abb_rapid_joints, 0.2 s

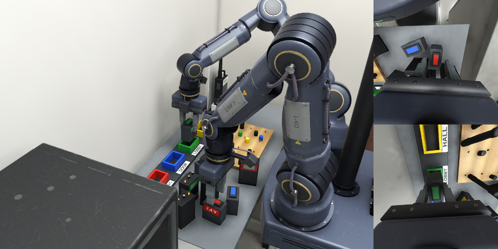R joints -2 47 29 91 -44 64 -39, 489 -57 100, 0 0 -100, -100 0 0, 35. L joints -10 7 -6 139 -31 39 23, 276 212 92, 0 0 -100, 11 99 0, 46. Torso joints 540. Base. Camera 17 915 763, 38 -77 -52, -89 -45 1
T_ROB_R: MoveAbsJ [-2.1,46.9,28.5,90.6,-44.4,64.0,-39.5], vmax, fine, tool0;
T_ROB_R: g_MoveTo 34.8;
T_ROB_L: MoveAbsJ [-9.8,7.5,-5.8,139.2,-31.3,39.1,23.0], vmax, fine, tool0;
T_ROB_L: g_MoveTo 45.8;
Set_torso [539.7];
Set_base [0.0,0.0,0.0];

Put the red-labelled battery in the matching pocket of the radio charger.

T_ROB_R: MoveAbsJ [-2.1,46.8,28.5,90.5,-44.3,64.1,-39.5], vmax, fine, tool0;
T_ROB_R: g_MoveTo 0.4;
T_ROB_L: MoveAbsJ [-9.2,10.3,-6.7,139.7,-33.3,35.8,23.8], vmax, fine, tool0;
Set_base [-0.1,0.0,0.0];
